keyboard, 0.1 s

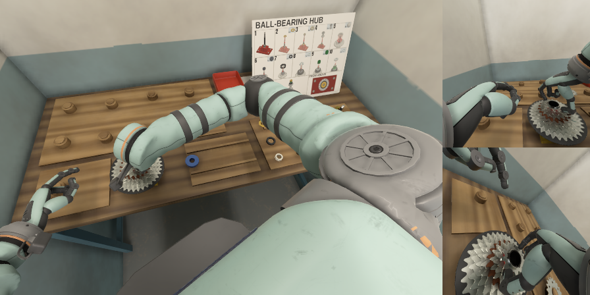R -222 493 253, 0 100 0, -76 0 65, 29, tips 14 11 91, 13 69 92, 5 38 53. L -294 441 152, 46 71 54, 61 19 -77, 0, tips 28 -65 80, 24 -92 101, 4 -34 54. Base. Camera 578, 4 84 54, 100 -5 0

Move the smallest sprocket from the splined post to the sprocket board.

R> r2 x15
